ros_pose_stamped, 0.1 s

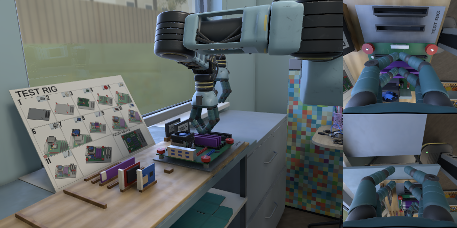R 499 -280 136, 0 13 -99, -100 2 0, 17, tips 19 -17 131, 19 16 132, -19 17 131, -19 -17 131. L 427 -27 79, 0 1 -100, -100 -2 0, 0, tips 19 5 131, 19 -8 130, -19 -9 129, -19 4 129. Base. Camera -4 783 342, 56 -80 -22, -82 -56 -5
right_pose: {position: {x: 0.4994, y: -0.2799, z: 0.1361}, orientation: {x: -0.697, y: 0.714, z: 0.047, w: 0.048}}
right_gripper: {position: 0.0171}
right_thumb: {thumb_x: 0.0185, thumb_y: -0.0170, thumb_z: 0.1306}
right_index: {index_x: 0.0186, index_y: 0.0164, index_z: 0.1316}
right_middle: {middle_x: -0.0186, middle_y: 0.0172, middle_z: 0.1312}
right_ring: {ring_x: -0.0186, ring_y: -0.0170, ring_z: 0.1313}
left_pose: {position: {x: 0.4267, y: -0.0273, z: 0.0789}, orientation: {x: -0.715, y: 0.700, z: 0.004, w: 0.004}}
left_gripper: {position: 0.0000}
left_thumb: {thumb_x: 0.0188, thumb_y: 0.0050, thumb_z: 0.1306}
left_index: {index_x: 0.0186, index_y: -0.0081, index_z: 0.1301}
left_middle: {middle_x: -0.0186, middle_y: -0.0095, middle_z: 0.1286}
left_ring: {ring_x: -0.0186, ring_y: 0.0039, ring_z: 0.1286}
base: {forward: 0.0000, left: 0.0000, turn_left: 0.000}

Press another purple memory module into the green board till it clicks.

right_pose: {position: {x: 0.5006, y: -0.2800, z: 0.1357}, orientation: {x: -0.697, y: 0.714, z: 0.049, w: 0.047}}
right_gripper: {position: 0.0169}
right_thumb: {thumb_x: 0.0184, thumb_y: -0.0164, thumb_z: 0.1315}
right_index: {index_x: 0.0186, index_y: 0.0160, index_z: 0.1309}
right_middle: {middle_x: -0.0186, middle_y: 0.0176, middle_z: 0.1313}
left_pose: {position: {x: 0.4268, y: -0.0272, z: 0.0619}, orientation: {x: -0.714, y: 0.700, z: 0.003, w: -0.004}}
left_thumb: {thumb_x: 0.0188, thumb_y: 0.0034, thumb_z: 0.1291}
left_index: {index_x: 0.0186, index_y: -0.0052, index_z: 0.1289}
left_middle: {middle_x: -0.0186, middle_y: -0.0069, middle_z: 0.1289}
left_ring: {ring_x: -0.0186, ring_y: 0.0020, ring_z: 0.1294}
